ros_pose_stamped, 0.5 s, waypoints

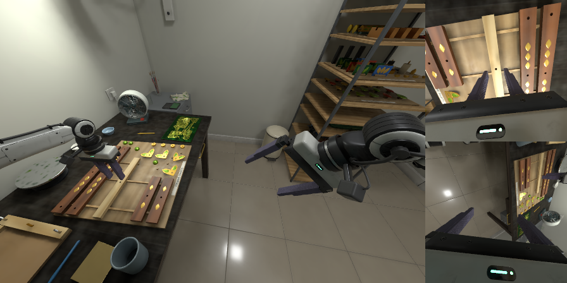R 425 -111 247, 26 50 -83, 33 76 56, 128. L 465 483 78, 0 0 -100, -3 100 0, 46. Base. Camera 154 11 597, 75 10 -65, 14 -99 0
right_pose: {position: {x: 0.4254, y: -0.1114, z: 0.2466}, orientation: {x: 0.198, y: 0.935, z: 0.285, w: 0.076}}
right_gripper: {position: 0.1280}
left_pose: {position: {x: 0.4649, y: 0.4826, z: 0.0775}, orientation: {x: -0.017, y: 1.000, z: 0.001, w: 0.002}}
left_gripper: {position: 0.0455}
base: {forward: 0.0000, left: 0.0000, turn_left: 0.000}

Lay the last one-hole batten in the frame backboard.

right_pose: {position: {x: 0.4255, y: -0.1113, z: 0.2466}, orientation: {x: 0.198, y: 0.935, z: 0.285, w: 0.076}}
left_pose: {position: {x: 0.4644, y: 0.4827, z: 0.0322}, orientation: {x: -0.012, y: 1.000, z: 0.001, w: 0.001}}
base: {forward: -0.0001, left: 0.0000, turn_left: 0.000}
